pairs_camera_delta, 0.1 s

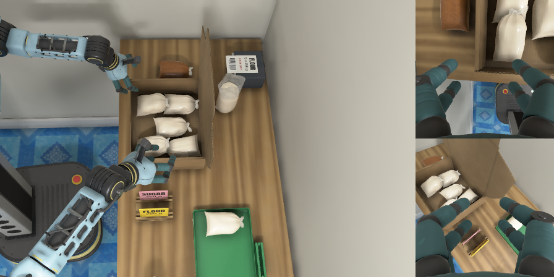R -122 54 1174, 46 -21 86, 81 50 -31, 39, tips 18 -28 131, 19 28 131, -19 28 131, -19 -28 131. L -263 -204 1508, 26 23 94, 8 96 -26, 73, tips 19 45 131, 19 -44 131, -19 -45 131, -19 44 131. Base. Camera 1465, 9 -40 -91

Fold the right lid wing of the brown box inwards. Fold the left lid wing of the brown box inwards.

R: position x=+1 y=+3 z=+3 rotation rx=+0.0 ry=-0.1 rz=-0.8 grip=+1 thumb thumb_x=+0 thumb_y=+0 thumb_z=+0 index index_x=+0 index_y=+0 index_z=+0 middle middle_x=+0 middle_y=+0 middle_z=+0 ring ring_x=+0 ring_y=+0 ring_z=+0 | L: position x=+7 y=-7 z=-5 rotation rx=-0.1 ry=+1.5 rz=+2.1 grip=-20 thumb thumb_x=+0 thumb_y=-11 thumb_z=+0 index index_x=+0 index_y=+12 index_z=+0 middle middle_x=+0 middle_y=+11 middle_z=+0 ring ring_x=+0 ring_y=-11 ring_z=+0 | base forward=+0 left=+0 turn_left=+0.0
